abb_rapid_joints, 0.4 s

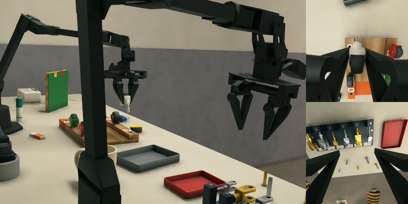R joints -1 -5 100 3 84 1, 395 -469 1019, 1 4 -100, 4 100 4, 66. L joints 36 25 70 11 79 117, 440 145 966, -4 -21 -98, -99 12 2, 24. Camera -168 -961 1190, 54 83 -18, 84 -54 5
T_ROB_R: MoveAbsJ [-1.3,-4.6,100.2,2.6,84.0,0.9], vmax, fine, tool0;
T_ROB_R: g_MoveTo 66.0;
T_ROB_L: MoveAbsJ [36.0,25.2,70.4,11.5,79.4,117.5], vmax, fine, tool0;
T_ROB_L: g_MoveTo 23.8;

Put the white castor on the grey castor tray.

T_ROB_L: MoveAbsJ [39.1,28.5,66.7,16.4,76.7,119.1], vmax, fine, tool0;
T_ROB_L: g_MoveTo 23.2;
